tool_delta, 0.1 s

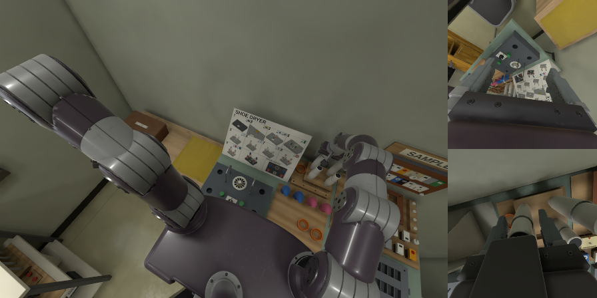R 521 813 458, 13 96 23, 86 0 -51, 58. L -297 616 308, 44 90 6, -14 1 99, 94. Base. Camera 969, 0 85 53, 100 0 0

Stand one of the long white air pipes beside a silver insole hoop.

R500500500500500500460 L500500500
